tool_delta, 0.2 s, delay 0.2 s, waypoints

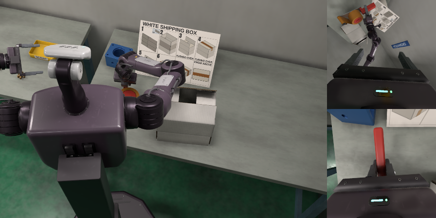R -152 1567 1179, -1 94 34, 99 5 -11, 22. L -510 1249 1062, 92 23 31, -11 -62 78, 104. Base. Camera 1639, 2 84 55, 100 -3 0

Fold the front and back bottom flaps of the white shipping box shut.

R549522406548495502478 L484496582508511563504 B500500500
